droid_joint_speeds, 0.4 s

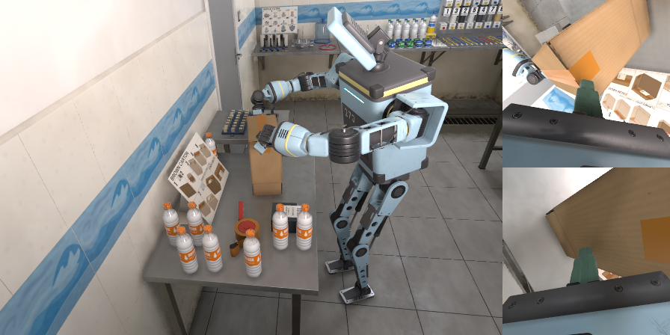R joints 43 69 -40 86 114 -72 21, 439 -395 188, 12 66 -74, 29 69 66, 0. L joints 106 24 -104 84 140 -43 -18, 500 -40 322, -7 -78 -62, 78 35 -53, 0. Torso joints 504. Base. Camera 771 1174 1044, -14 -82 -56, -98 21 -7

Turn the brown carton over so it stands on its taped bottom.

[0.00, 0.00, 0.00, 0.00, 0.00, 0.00, 0.00, 1.00, -0.10, -0.14, -0.18, -0.11, -0.10, 0.01, 1.17, 1.00, 0.000, 0.000, 0.000, 0.000]
